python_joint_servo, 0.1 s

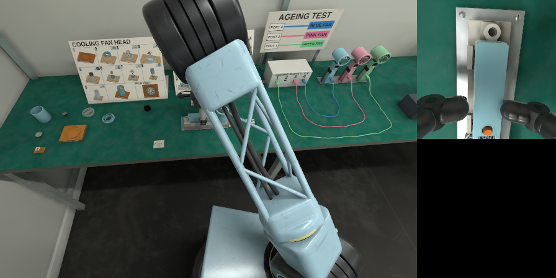R joints -55 42 -31 103 31 44 -8, 618 358 54, -2 1 -100, 96 27 -1, 32, tips 0 -31 158, 30 95 176, 0 25 159, -30 96 176. Torso joints 457. Camera 9 216 796, 54 10 -83, 18 -98 0
arm.servo_j([-0.956, 0.737, -0.534, 1.798, 0.547, 0.766, -0.145])
arm.gripper.move(0.032)
arm.move_thumb(0.000, -0.031, 0.158)
arm.move_index(0.030, 0.095, 0.176)
arm.move_middle(0.000, 0.025, 0.159)
arm.move_ring(-0.030, 0.096, 0.176)
torso.move(0.457)

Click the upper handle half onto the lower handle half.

arm.servo_j([-0.953, 0.741, -0.532, 1.796, 0.549, 0.768, -0.147])
arm.gripper.move(0.036)
arm.move_index(0.030, 0.095, 0.175)
arm.move_middle(0.000, 0.029, 0.161)
arm.move_ring(-0.030, 0.095, 0.176)
